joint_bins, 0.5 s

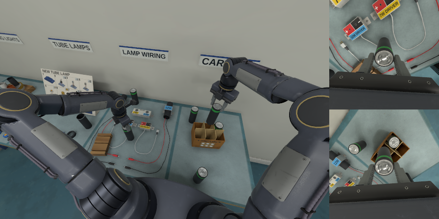R joints -14 39 3 73 -22 75 59, 547 -129 300, 0 0 -100, -59 -81 0, 48. L joints 61 37 53 111 -61 57 -11, 398 349 143, 0 0 -100, -58 -81 0, 49. Torso joints 590. Base. Camera 48 21 800, 62 16 -77, 25 -97 0

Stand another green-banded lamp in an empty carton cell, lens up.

131 128 126 147 126 107 131 95 128 128 128 128 128 128 128 100 128 128 128 128
